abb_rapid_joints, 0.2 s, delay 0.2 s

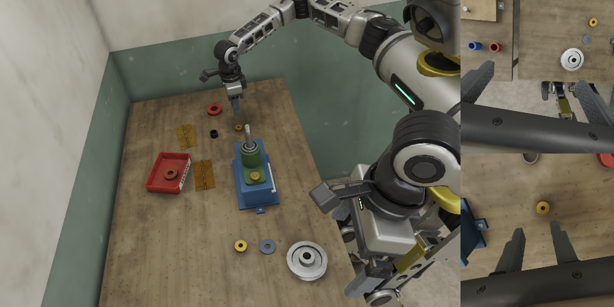R joints 101 72 -112 97 -88 78 25, 424 -407 893, 0 0 -100, -3 -100 0, 35. L joints -12 119 40 109 -60 88 -160, 387 310 1168, 27 -7 -96, -26 -96 0, 110. Torso joints 391. Base. Camera 542 541 1648, -5 -70 -71, -97 21 -14
T_ROB_R: MoveAbsJ [101.4,72.4,-112.2,96.6,-87.7,78.4,25.0], vmax, fine, tool0;
T_ROB_R: g_MoveTo 34.6;
T_ROB_L: MoveAbsJ [-12.0,119.0,40.0,108.7,-59.6,87.6,-159.7], vmax, fine, tool0;
T_ROB_L: g_MoveTo 110.0;
Set_torso [391.4];
Set_base [0.0,0.0,0.0];

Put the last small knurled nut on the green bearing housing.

T_ROB_R: MoveAbsJ [97.1,70.2,-119.5,92.4,-88.2,66.9,20.1], vmax, fine, tool0;
T_ROB_L: MoveAbsJ [-11.9,119.2,40.1,108.4,-59.4,87.8,-159.8], vmax, fine, tool0;
Set_torso [389.4];
